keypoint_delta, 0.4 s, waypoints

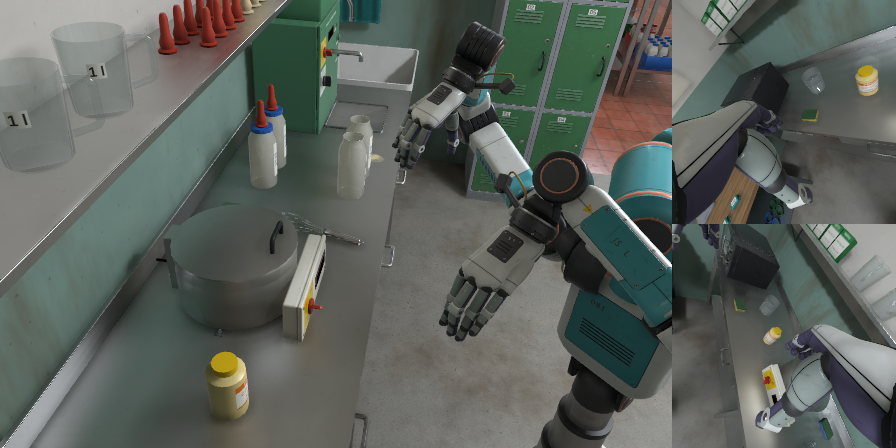R 202 517 960, 0 100 0, -82 0 -57, 93, tips 15 -10 122, 21 103 119, 4 105 123, -13 105 119, -28 101 98. L 225 571 596, 0 100 0, 82 0 57, 93, tips 15 10 122, 21 -103 119, 4 -105 123, -13 -106 119, -28 -102 98. Camera 993, 2 58 81, 100 -3 0

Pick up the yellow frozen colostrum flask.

R499600499502499502502501501 L499601500501498501501501501
